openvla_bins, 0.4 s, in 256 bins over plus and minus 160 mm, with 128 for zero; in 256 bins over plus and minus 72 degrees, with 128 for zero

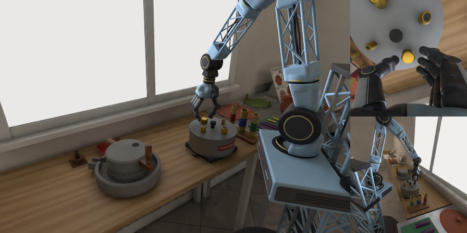R 155 -9 1167, -7 91 40, -98 1 -19, 48, tips 0 -37 175, 30 34 178, 0 34 178, -30 34 178. Camera 657, 2 -91 -42

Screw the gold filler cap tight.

128 137 132 129 89 110 80 128 128 128 128 128 128 128 128 128 128 128 128
